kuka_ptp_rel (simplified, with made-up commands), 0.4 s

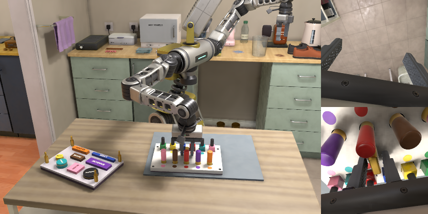R joints 65 84 -65 83 -84 96 57, 365 -513 44, -9 16 -98, -85 -52 0, 27. L joints -11 131 25 84 130 -103 12, 381 398 326, 0 0 -100, 0 100 0, 110. Torso joints 389. Base. Camera 964 -1427 738, -57 71 -42, 79 61 -2

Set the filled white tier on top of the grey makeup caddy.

R: GRIP(0.1)
